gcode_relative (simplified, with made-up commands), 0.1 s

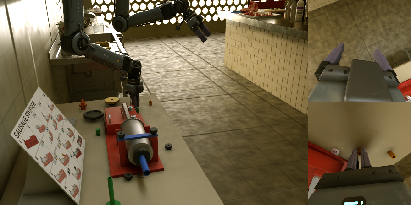R 150 5 30, 0 0 -100, 26 97 0, 12. L 466 275 347, 64 6 -77, -3 -99 -10, 94. Base. Camera 750 -1401 643, -31 88 -37, 95 32 -4

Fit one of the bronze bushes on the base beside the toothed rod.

T1 G91 G1 X0.0 Y0.0 Z9.0 A0.0 B0.0 C0.3 S0.3
